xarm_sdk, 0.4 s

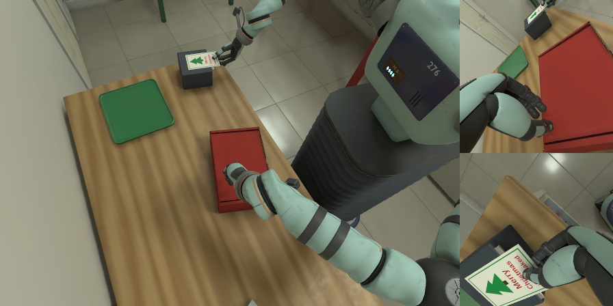R 434 -436 76, 97 5 -26, -26 -1 -97, 0, tips 13 34 104, 17 44 105, 3 44 105. L 513 82 137, 0 0 -100, -30 95 0, 12, tips 13 -27 105, 18 -52 105, 3 -52 105. Base. Camera 628 311 759, -17 -45 -87, -96 28 5
right.set_servo_cartesian([434.3, -436.0, 75.9, -104.8, 0.0, -87.1])
right.set_gripper_position(0)
right.move_thumb(12.6, 34.1, 104.3)
right.move_index(17.5, 43.6, 105.1)
right.move_middle(3.2, 44.0, 104.9)
left.set_servo_cartesian([512.9, 81.8, 136.8, -179.8, -0.1, -162.6])
left.set_gripper_position(129)
left.move_thumb(12.9, -26.9, 104.7)
left.move_index(17.7, -51.6, 105.5)
left.move_middle(3.3, -51.9, 105.1)
base.move(0.0, 0.0, 0.0)

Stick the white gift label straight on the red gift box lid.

right.set_servo_cartesian([434.7, -436.1, 86.5, -110.0, 0.2, -87.1])
right.move_thumb(13.6, 44.5, 100.5)
right.move_index(17.1, 37.0, 102.4)
right.move_middle(3.3, 41.2, 103.7)
left.set_servo_cartesian([512.8, 81.7, 136.8, -179.8, 0.0, -162.6])
left.set_gripper_position(131)
left.move_thumb(12.8, -26.2, 104.6)
left.move_index(17.7, -52.1, 105.8)
left.move_middle(3.3, -52.1, 105.2)
base.move(0.0, -0.1, 0.0)
